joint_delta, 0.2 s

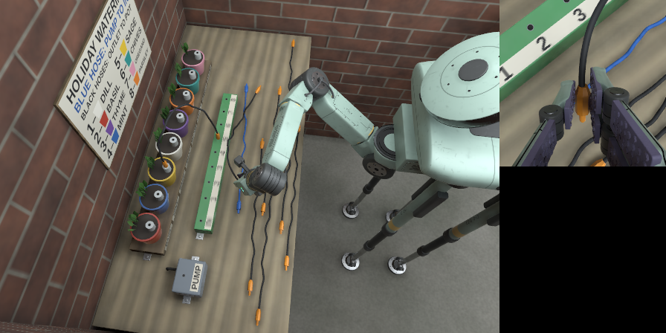R joints 28 120 -79 105 -85 107 116, 697 155 95, 38 -33 -87, -65 -76 0, 14. Torso joints 490. Base. Camera 601 621 1131, 6 -45 -89, -99 -13 0

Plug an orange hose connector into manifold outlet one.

R475507489524436498476487 B500500500
